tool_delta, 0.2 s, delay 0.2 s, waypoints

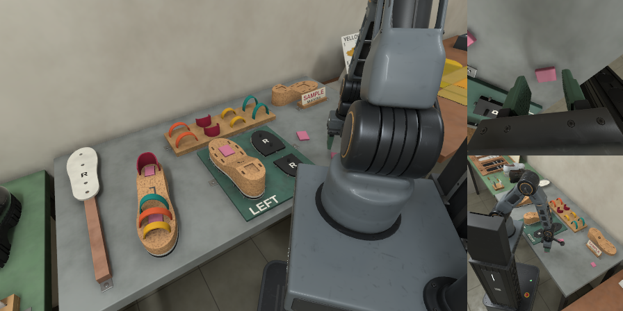R 307 508 618, -1 100 -1, 97 1 -22, 50. Base. Camera 555, -3 66 75, 100 5 0

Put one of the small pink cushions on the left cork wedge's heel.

R501500531 B500500500
